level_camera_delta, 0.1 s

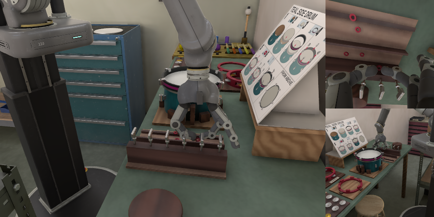R 95 404 569, 2 98 -20, 100 -4 -6, 7, tips 0 -18 158, 30 102 173, 0 13 160, -30 99 174. Base. Camera 468, -1 47 88, 100 2 0

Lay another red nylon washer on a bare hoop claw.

R500461519500513501493t500503499i500500500m500496497r500500500 B500500500
